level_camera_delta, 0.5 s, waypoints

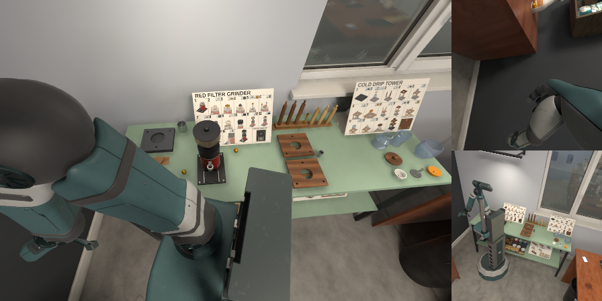R -525 616 118, -41 78 46, -73 2 -68, 49, tips 15 3 124, 15 90 125, 6 44 74. Base. Head -77 54. Camera 861, 0 81 58, 100 0 0

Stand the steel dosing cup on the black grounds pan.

R543507701504550502501t500500500i500501500m500500500
